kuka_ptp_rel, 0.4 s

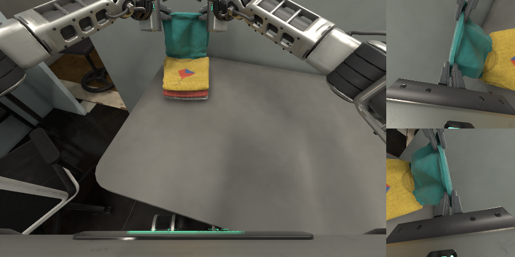R joints 76 17 -69 61 -132 37 -52, 729 -34 1011, 80 39 -45, 49 -1 87, 7. L joints 80 25 -78 64 -118 31 -59, 730 86 1011, 79 -42 -45, -49 1 -87, 7. Torso joints 383. Base. Head 0 56. Camera 111 0 1244, 56 0 -83, 0 -100 0

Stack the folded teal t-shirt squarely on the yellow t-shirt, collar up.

R: PTP_REL {A1 -1.65, A2 2.68, A3 -0.01, A4 6.53, A5 -1.90, A6 3.59, A7 4.13}
R: GRIP(4.5)
L: PTP_REL {A1 -1.24, A2 3.06, A3 -0.12, A4 6.35, A5 -2.64, A6 2.31, A7 4.42}
L: GRIP(7.6)
